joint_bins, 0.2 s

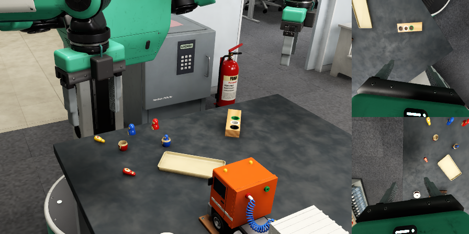R joints 112 56 -100 104 -76 95 -138, 560 -308 200, 0 0 -100, -11 99 0, 75. L joints 114 43 -101 100 -72 93 -94, 578 211 224, 0 0 -100, -49 87 1, 89. Torso joints 526. Camera 1129 -556 517, -70 54 -47, 59 81 4

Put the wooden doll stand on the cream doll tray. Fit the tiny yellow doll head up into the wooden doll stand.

126 132 128 150 126 122 133 148 131 130 120 141 128 119 193 190 127
